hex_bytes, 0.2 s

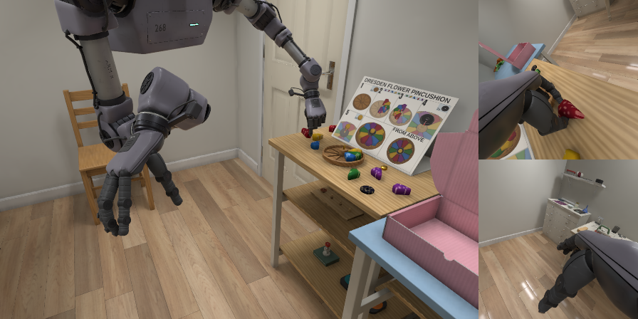R -154 312 424, 21 93 -29, -61 -10 -79, 96, tips 15 -12 123, 26 105 124, 5 106 125, -16 106 122, -40 102 103. L 299 494 1232, 8 100 5, -5 -5 100, 14, tips 15 -26 124, 22 -66 125, 5 -45 63, -12 -43 55, -28 -40 51. Base. Camera 566, -1 45 89, 100 1 0

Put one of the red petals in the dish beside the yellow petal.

80080080080080080000080080080080080080080080080080080080080080080074778F7E5732824664FFF800800800800800800800800800800800800800800800800800800
